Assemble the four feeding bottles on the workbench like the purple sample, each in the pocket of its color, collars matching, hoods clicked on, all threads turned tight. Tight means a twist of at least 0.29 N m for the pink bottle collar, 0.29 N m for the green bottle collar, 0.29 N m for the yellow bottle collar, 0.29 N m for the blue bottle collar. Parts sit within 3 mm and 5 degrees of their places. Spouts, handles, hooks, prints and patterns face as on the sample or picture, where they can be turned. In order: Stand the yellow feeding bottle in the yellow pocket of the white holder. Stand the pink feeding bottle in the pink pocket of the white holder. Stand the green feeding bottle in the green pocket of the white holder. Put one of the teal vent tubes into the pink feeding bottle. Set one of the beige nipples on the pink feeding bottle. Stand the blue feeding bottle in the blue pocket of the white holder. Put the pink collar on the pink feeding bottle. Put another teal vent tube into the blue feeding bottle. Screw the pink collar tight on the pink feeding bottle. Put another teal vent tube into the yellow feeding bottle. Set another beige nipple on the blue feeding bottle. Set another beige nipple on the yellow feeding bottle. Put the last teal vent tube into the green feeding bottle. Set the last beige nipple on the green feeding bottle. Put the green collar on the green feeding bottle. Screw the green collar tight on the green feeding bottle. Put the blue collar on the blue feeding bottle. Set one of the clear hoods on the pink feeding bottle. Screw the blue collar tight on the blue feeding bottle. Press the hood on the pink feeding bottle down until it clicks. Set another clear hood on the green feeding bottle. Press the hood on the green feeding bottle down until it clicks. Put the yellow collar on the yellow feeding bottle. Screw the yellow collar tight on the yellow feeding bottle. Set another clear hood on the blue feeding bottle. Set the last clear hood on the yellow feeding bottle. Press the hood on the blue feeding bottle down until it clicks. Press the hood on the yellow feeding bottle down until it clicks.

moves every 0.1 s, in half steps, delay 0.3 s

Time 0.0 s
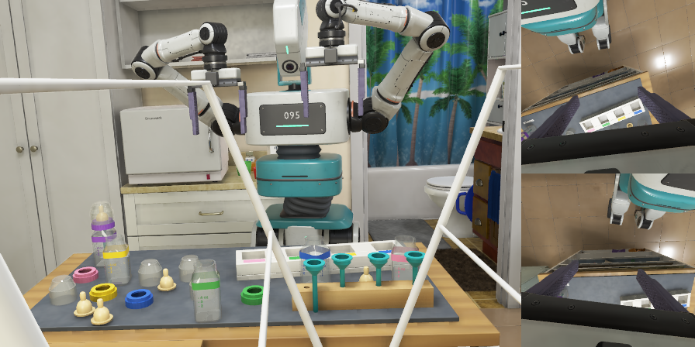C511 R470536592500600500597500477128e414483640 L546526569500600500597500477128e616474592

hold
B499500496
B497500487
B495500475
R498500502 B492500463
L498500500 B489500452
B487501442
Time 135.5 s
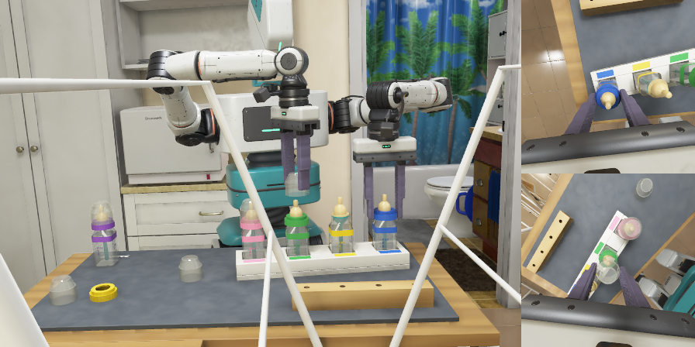C511 R517559513500600500455500589049e446494538 L566580515501600500400501503052e613516573

hold
R498512498 L500500500500504500500
R496526497 L500500500500510500500
R496542497 L500500500500510500500
R498548498 L500500500500508500500
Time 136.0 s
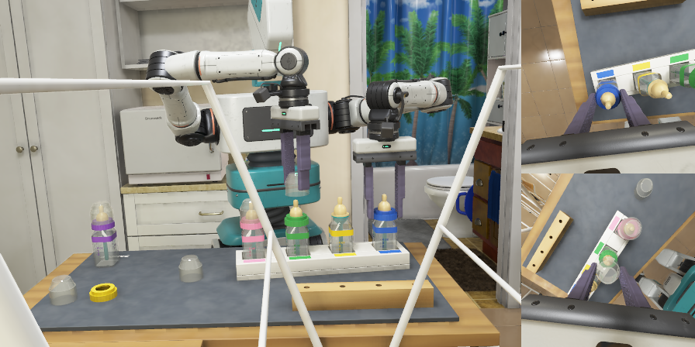C511 R517560513500600500455500589049e446494538 L566580515501600500400501502052e613516573

R500540500
R500526500
R500518500
R498516500500500500516
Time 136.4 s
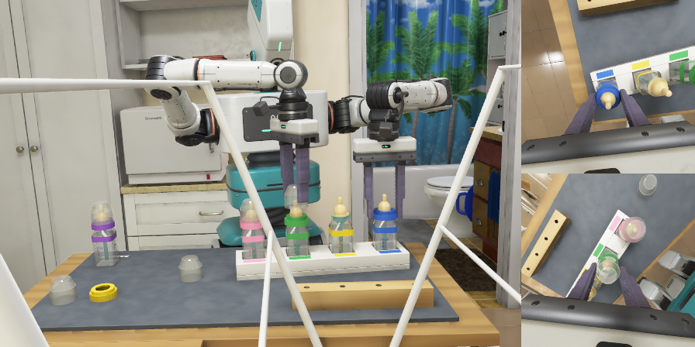C511 R516568513500600500455500589049e445497537 L566580515501600500400501505052e613516573

hold
hold
hold
hold
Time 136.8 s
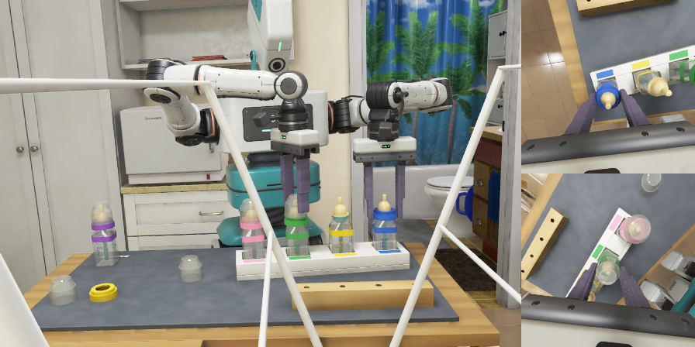C511 R516572513500600500455500589050e445499536 L566580515501600500400501506052e613516573

hold
R502500500
hold
hold
hold
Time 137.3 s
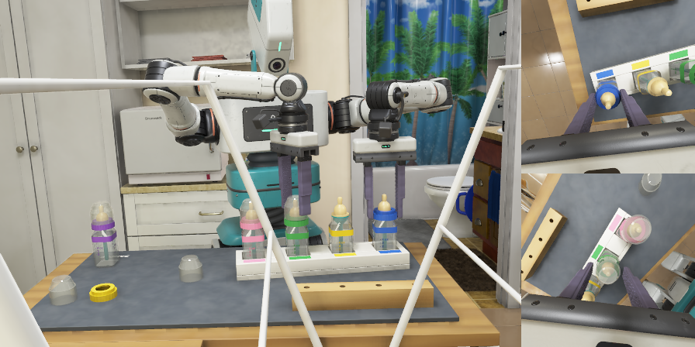C511 R516573513500600500455500589065e445499536 L566580515501600500400501506052e613516573

R500484498 L500500500500496500500
R500466498 L500500500500488500500
R500458500 L500500500500486500500
R500462502500500500460 L500500500500488500515
R500474500500500500460 L500500500500492500500
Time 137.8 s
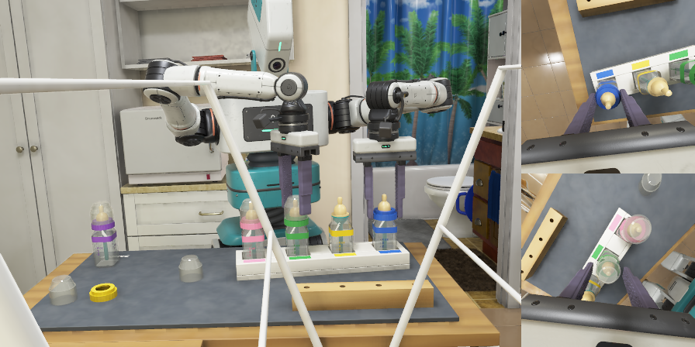C511 R516571512500600500455500589065e445499536 L566580515501600500400501505052e613516573

R500488500500500500460
hold
R500502500500500500463
R500506500
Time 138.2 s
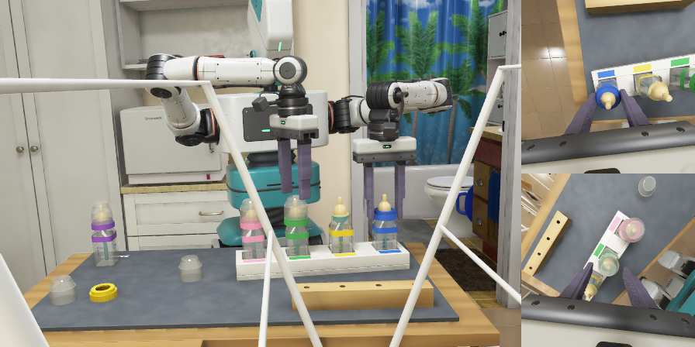C511 R516564512500600500455500589065e445496537 L566580515501600500400501496052e613516573

R500508500
R500510500
R500510500
R500514500
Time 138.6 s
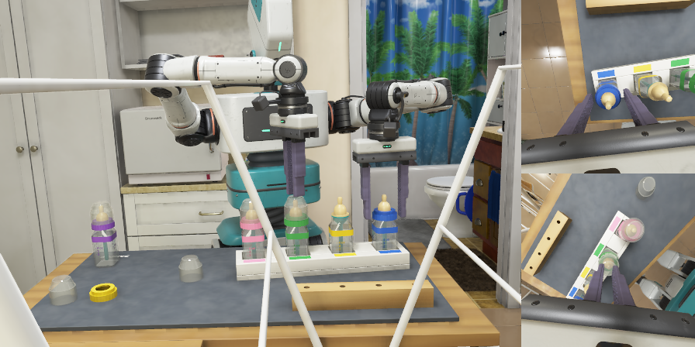C511 R516564512500600500455500589018e445496537 L566580515501600500400501496067e613516573

R498518500
R498522500
R500524500
R500526500
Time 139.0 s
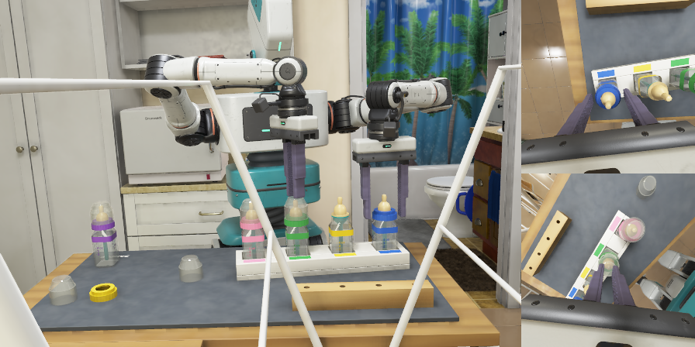C511 R516565512500600500455500589018e445496537 L566579515501600500400501496067e613516573

R498528500
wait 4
L499500496
L499500494
hold
L501502496
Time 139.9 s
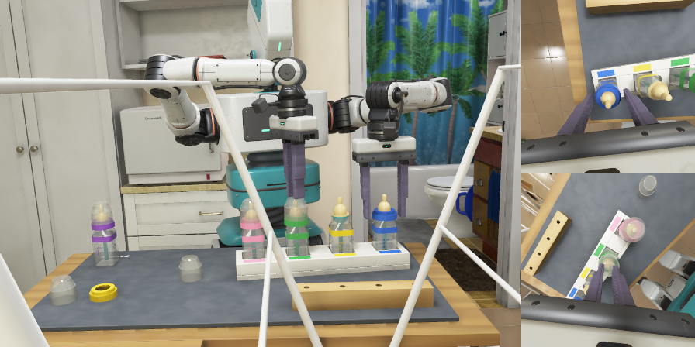C511 R516565512501600499455501589018e445496537 L566579516501600500400501496067e613516573

hold
hold
R498512500 L500488498
R496496499502496502500 L500470498
R481478494502486500500 L500442498
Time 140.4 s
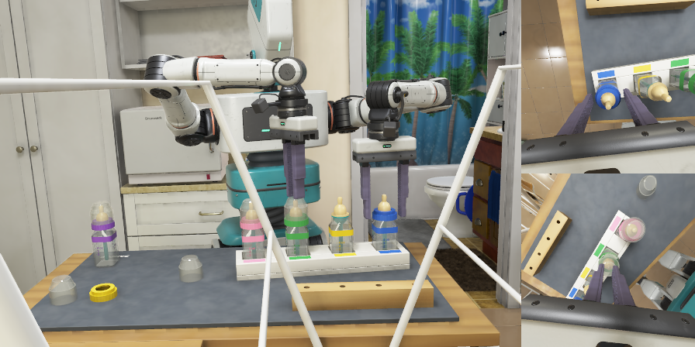C511 R516565512501600499455501589018e445496537 L566579515501600500400501496067e613516573

R460464491500472500540 L500422498500496500500e488460504
R427472483500448500540 L502428498500482500500e489460506
R400490475500428500540 L509450495498466500503e492472503
R387502471500418500540 L517474490496440499500e499482506
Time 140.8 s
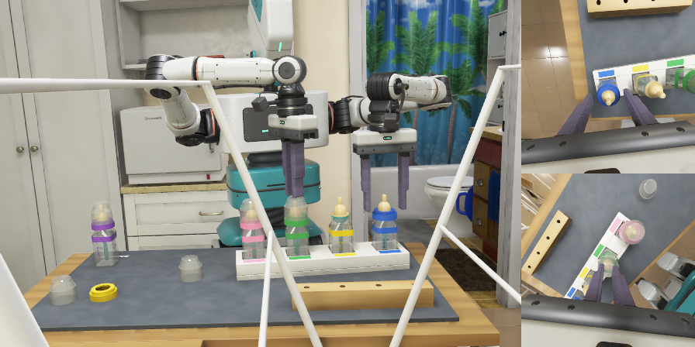C511 R513562512500600500448500586018e441495538 L566570515501600500400501496067e611511573

R385506471500414500540 L522486485494416497500e501484508
R387520473500416500533 L528492486494402497500e501486506
R390536474500418500500 L533494488495398495500e497486504
R392546474500420502500 L533496492497398492500e492486501
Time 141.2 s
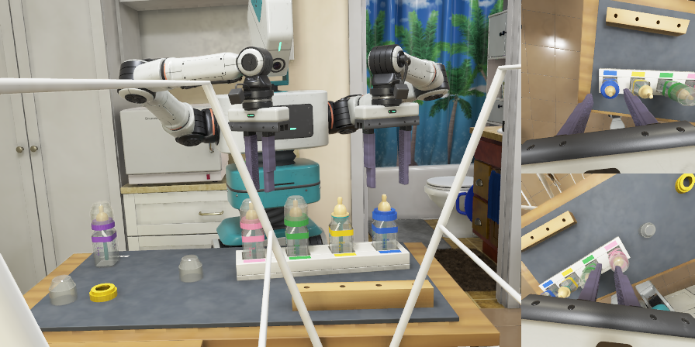C511 R491559506500600500411500546050e422501540 L568561513502600498408501461067e610506575

R394550474500422502500 L532494496497398492500e492486499
R396552473500422500500 L532494500497398492500e490486499
R396552473500420500500 L531496502499396492500e485488496
R394550474498420500500 L527494507501396492500e485490494
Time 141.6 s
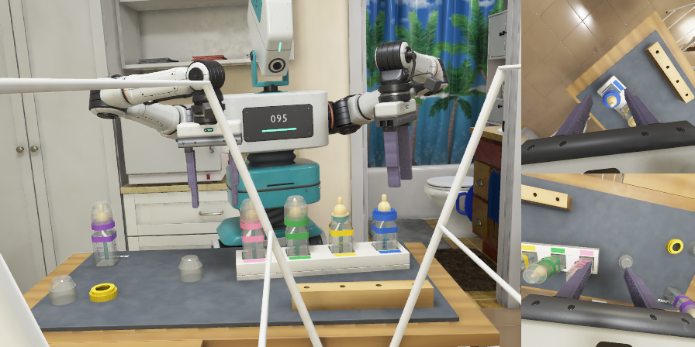C511 R470566501500600500400500494072e408508544 L574559511507600498452501412070e610503575

R394550474498422500500 L525494509503398492500e485494492
R396552473500422502500 L521494509503398494500e483494490
R396552473500422502500 L515494510505398493500e483498490
R402550475498424500500 L509494509507398495500e483500490
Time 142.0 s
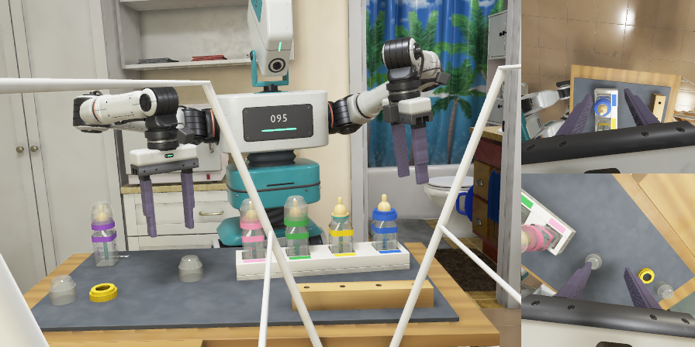C511 R446577495501600500421501439072e396516550 L581558511512599504529501404070e607501574

R410544478498432500500 L505496507507398495500
R433532485500450500500 L501494506508398497500
R458518489500468502500 L498496502508398499500
R483508494498484502500 L495494495506398501500e500502498
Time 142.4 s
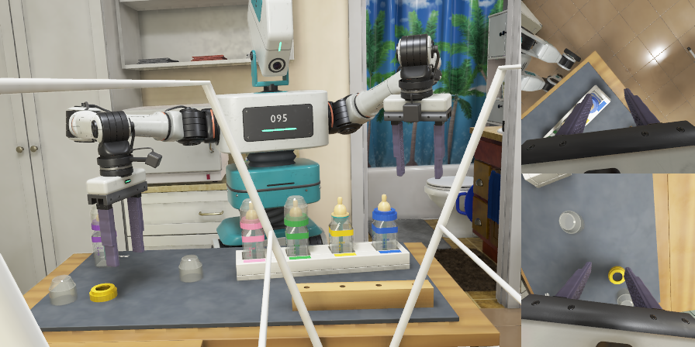C511 R421590489501600500474500403072e388524557 L585556514507598518592501461070e603500572

L492494489506396501500
R500500500 L492492483506396501500
L493494477506398503500
L496494468505398505500e520498514
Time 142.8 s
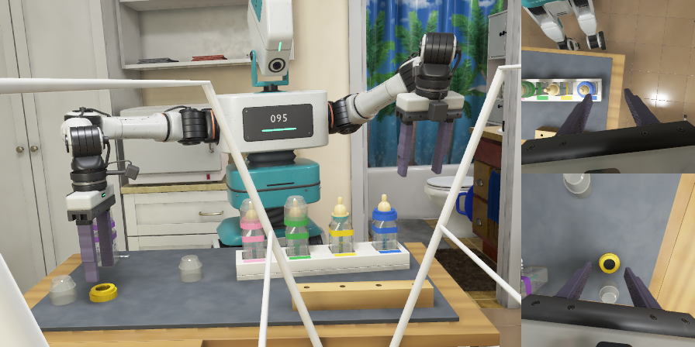C511 R413594487500600500494500400072e388525557 L584555514492597523596501528070e602501571

L499496464503398508500e527492523
L505494461501404506500e532492526
L507494463501414506500e527492525
L506496471501438506500
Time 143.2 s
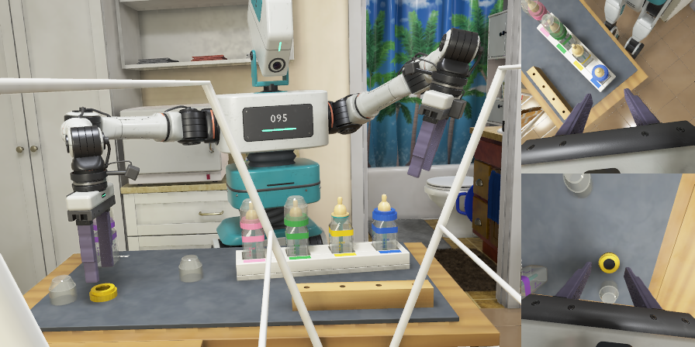C511 R413594487500600500494500400072e388525558 L583554508474596514548500588070e605502573

L506498481500462502500
L505500491500482500500
L502500498498494500500
hold
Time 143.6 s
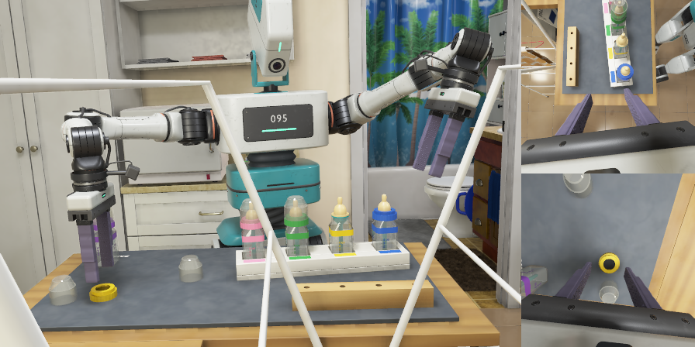C511 R413594487500600500494500400072e388525558 L584553501466594496487499599070e611501577

hold
hold
hold
L500500502
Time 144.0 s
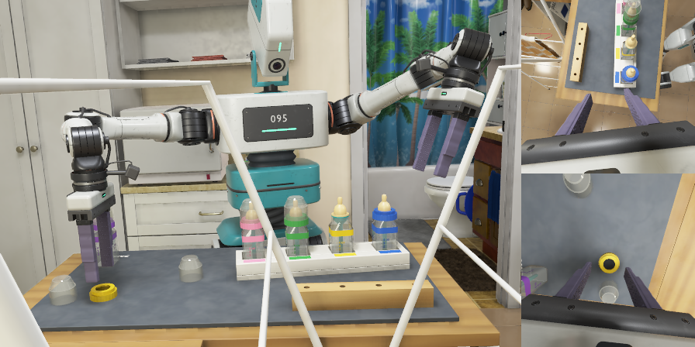C511 R413593487500600500494500400072e388525558 L584552500467594493479500598070e612500579

hold
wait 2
R502512498
R504526497
R502542498 L500500500
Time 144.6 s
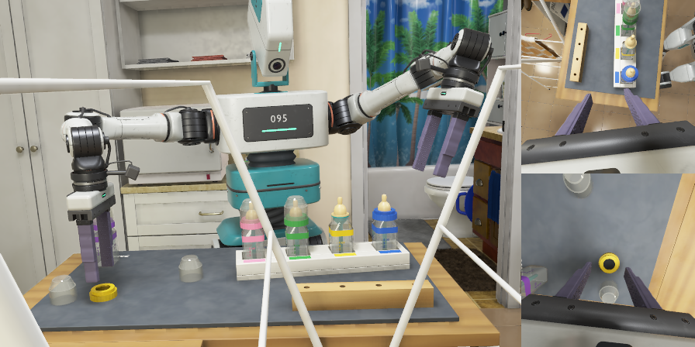C511 R413594487500600500494500400072e388525558 L584552500467594493479500598070e612500579

R500548498
R500540500
R500526500500500500477
R500514500
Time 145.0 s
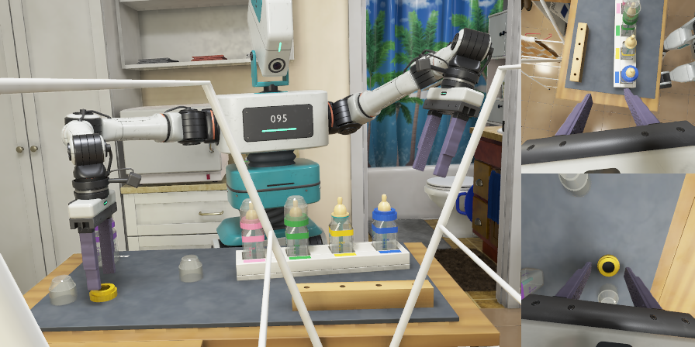C511 R414600487500600500494500400072e388527557 L584552500467594493479500598070e612500579

Re502494498
hold
hold
hold
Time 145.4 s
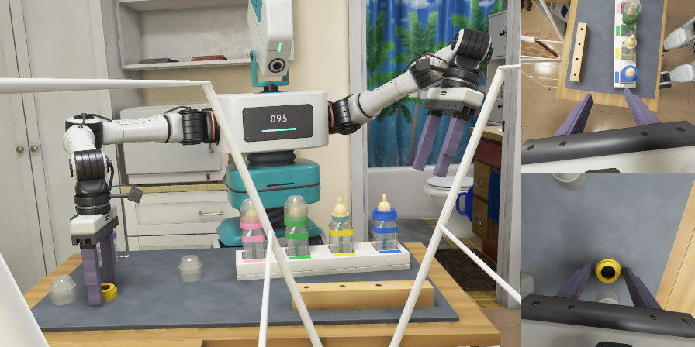C511 R414605487500600500494500400072e388528556 L584552500467594493479500598070e612500579

hold
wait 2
R506488501
R517474504500498500500
R539458507500492500500
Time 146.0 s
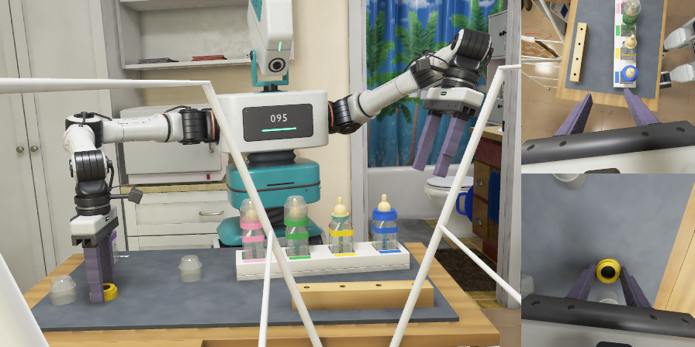C511 R414605487500600500494500400052e388527556 L584552500467594493479500598070e612500579

R564450514500488500500
R583444517500484500500
R593444518500482500500
R597444517502484500500
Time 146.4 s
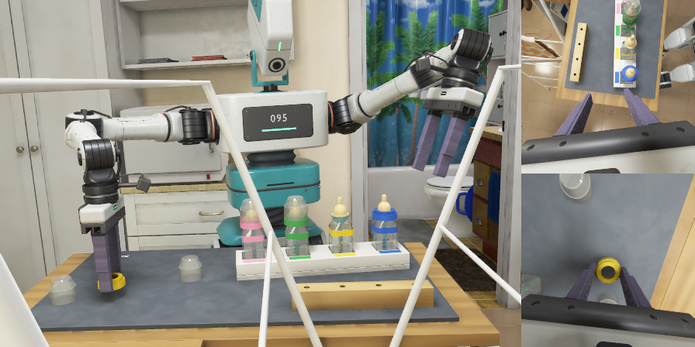C511 R420599488500600500498500400052e389526556 L584552500467594493479500598070e612500579

R597444517502484500500e537468471
R595442520500482498500
R593442520500482500500
R595444518502482500500
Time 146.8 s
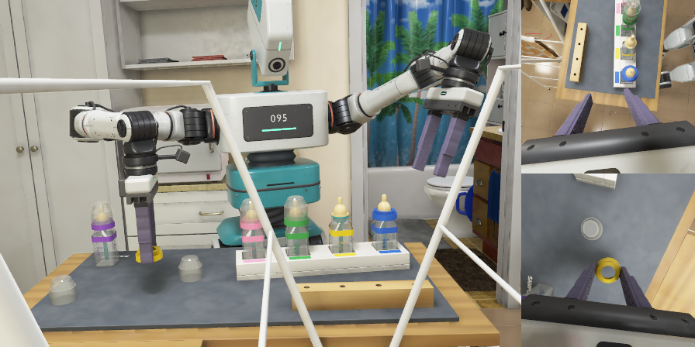C511 R443585492499600500512500401052e396519550 L584553500467594493479500598070e612500579

R597444517502482498500 L500500500
R595444518500484498500
R595444520500482500500
R597446519500482500500e572462476
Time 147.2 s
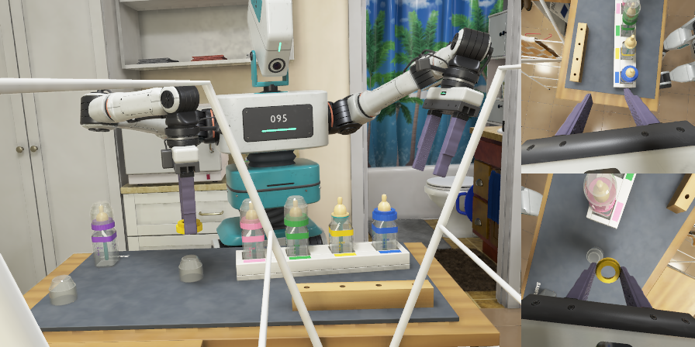C511 R462573496499600500525500403052e403515545 L584552500467594493479500598070e612500579

R599454519500482500500
R604470521500482498500
R610486520500480498500
R610498520500480500500
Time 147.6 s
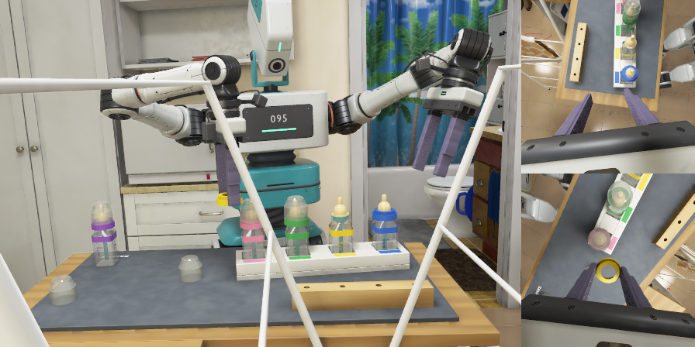C511 R483561500499600500537500407052e418507539 L584552500467594493479500598070e612500579

R612500522500480500500
R610502522500480498500
R608504522500480498500e595496502
R601510519500482498500e594500506
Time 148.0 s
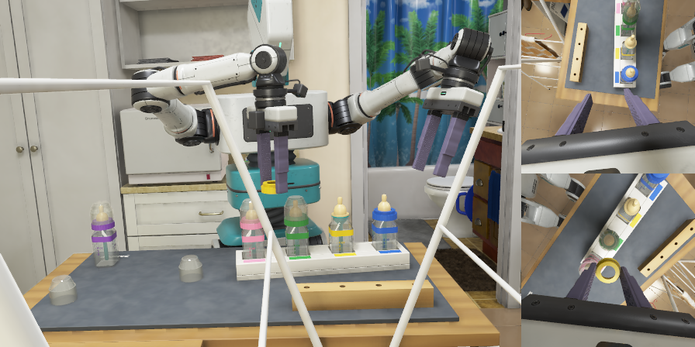C511 R507558505499600500551501414052e437504534 L584552500467594493479500598070e612500579

R591516518500484498500e582506509
R564516512500488498500
R537512507498492498500
R516508502
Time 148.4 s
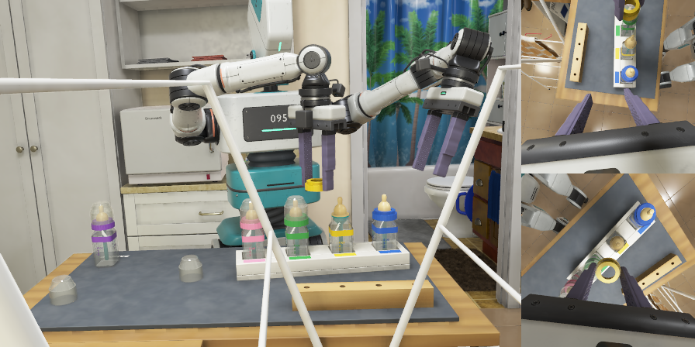C511 R532561510499600501564501423052e463504535 L584552500467594493479500598070e612500579

hold
hold
hold
R505504505
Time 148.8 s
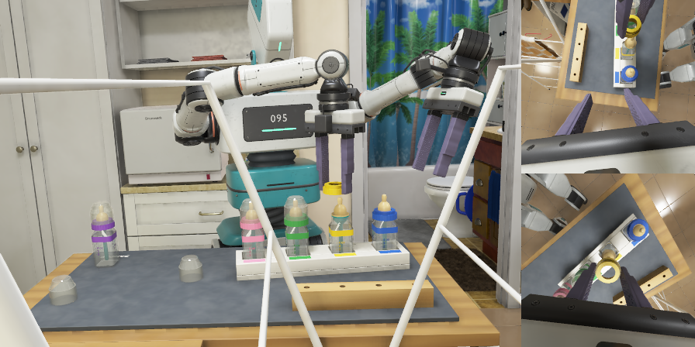C511 R538562511500600500567500425052e468505536 L584552500467594493479500598070e612500579

R510512511
R514522512
R514530512
R507536509
R503538504
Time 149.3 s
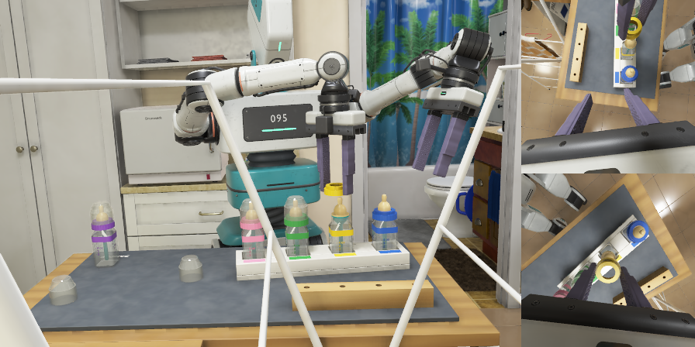C511 R539564512500600500567500425052e468505536 L584552500467594493479500598070e612500579

R500530500
R500518500
R500512500
R500510498500494500500
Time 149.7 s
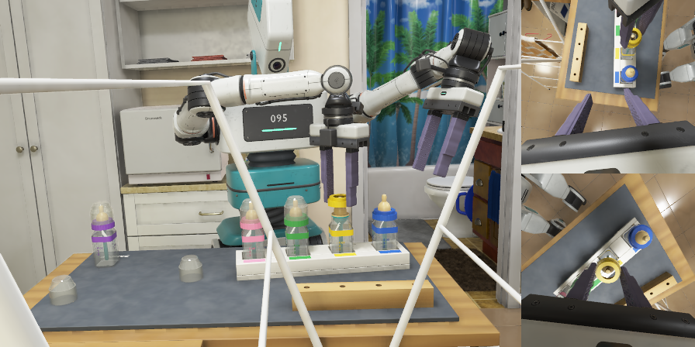C511 R540571514500600500567500425052e468509535 L584552500467594493479500598070e612500579

R500510498500462500500
R500508500500426500500
R500508500500402500500
R500508500500390500500
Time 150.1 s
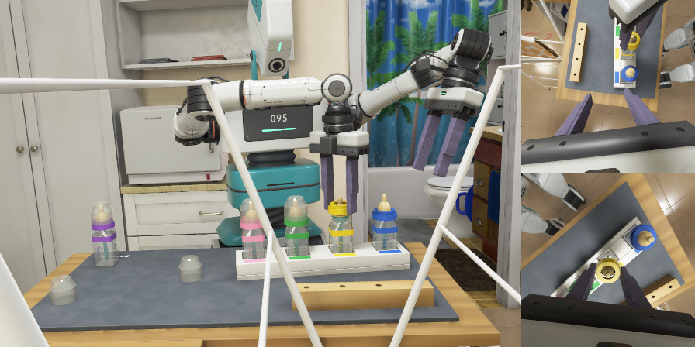C511 R540574514500600500568500427052e468510534 L584552500467594493479500598070e612500579

R500510500500388500500
R502512498500386500500
R500512498500386500500
R500512500500388500500
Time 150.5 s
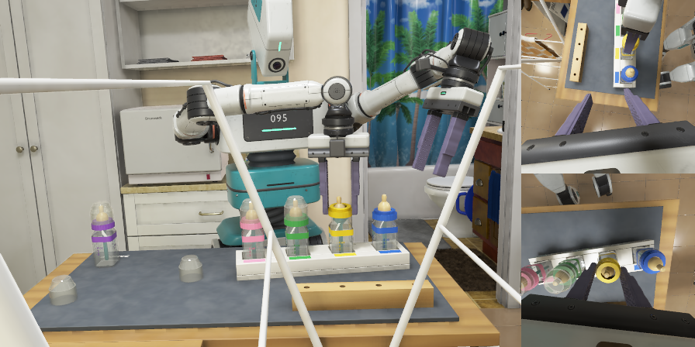C511 R541576514500600500600500497052e468514533 L584552500467594493479500598070e612500579

R502512500500396500500
R502512500500410500500
R500516500500446500500
R500516500
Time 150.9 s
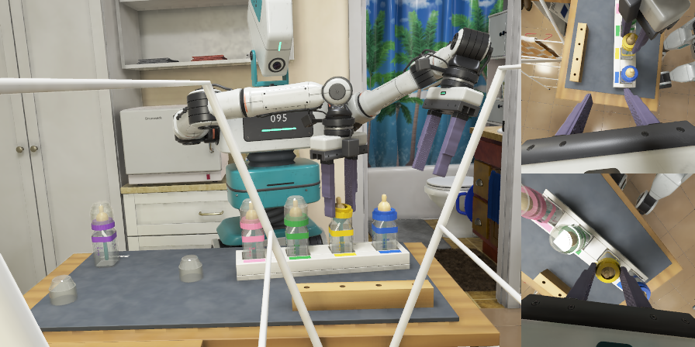C511 R540576514500600500575500566052e468516533 L584552500467594493479500598070e612500579

R500512500
hold
hold
R500504500
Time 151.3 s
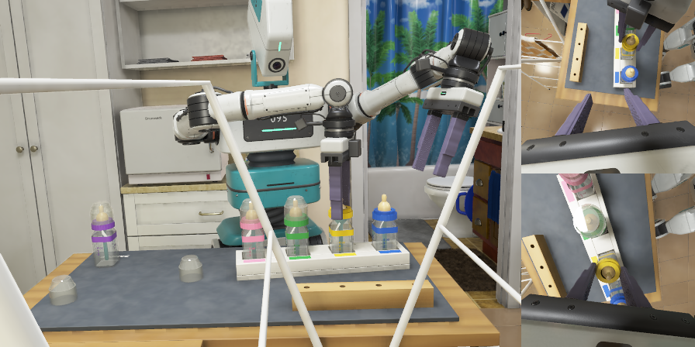C511 R541577514500600500541500591052e468517533 L584552500467594493479500598070e612500579

R500498500
hold
R500498502500500500500
hold
hold
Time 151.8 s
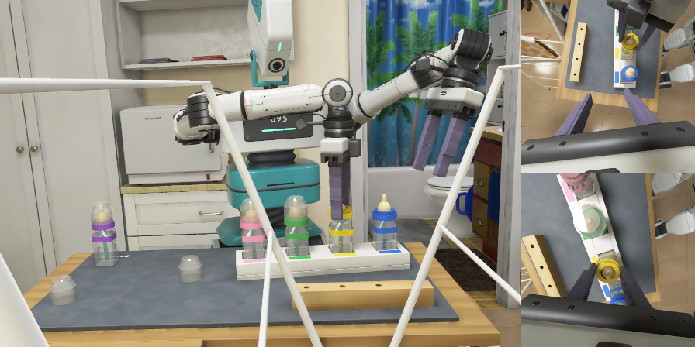C511 R541577513500600500541500591051e468517533 L584552500467594493479500598070e612500579

R500500500500538500500
R500500500500576500500e500488502
R500500500500596500500
R500500500500604500500
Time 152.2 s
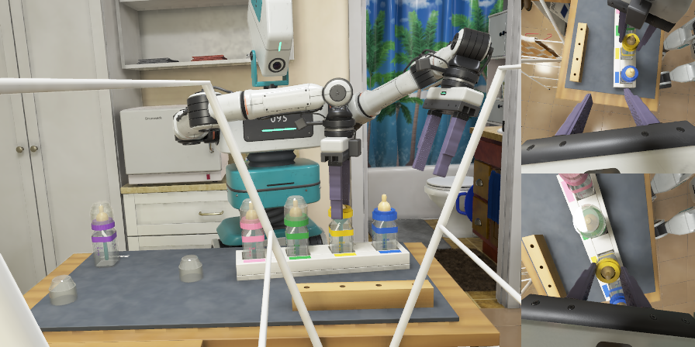C511 R541577514500600500541500591051e469517533 L584552500467594493479500598070e612500579

R500500500500600500500
R500500500500578500500
R500502500500512500500
R500504500500442500500
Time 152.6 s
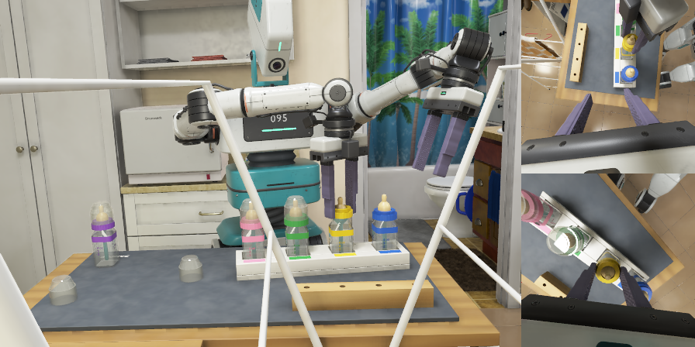C511 R541577514500600500589500546051e468515533 L584552500467594493479500598070e612500579

R500504502502402500500
R500502500500390500500
R502500500500394500500
R500502500500408500500
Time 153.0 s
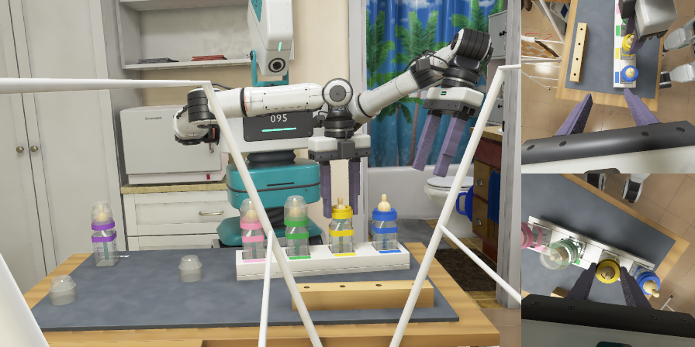C511 R541577514500600500594500535051e468515533 L584552500467594493479500598070e612500579

R500506500500446500500
R500506500500482500500
R500504500
R500502500
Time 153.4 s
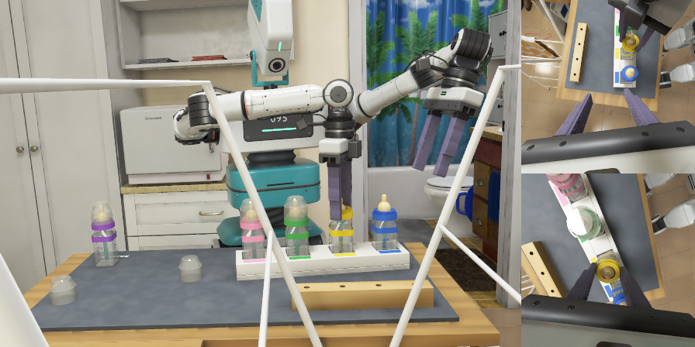C511 R541577514500600500538500593051e469517533 L584552500467594493479500598070e612500579

hold
hold
R500500500500540500497
R500502500500580500497
R500502500500600500497
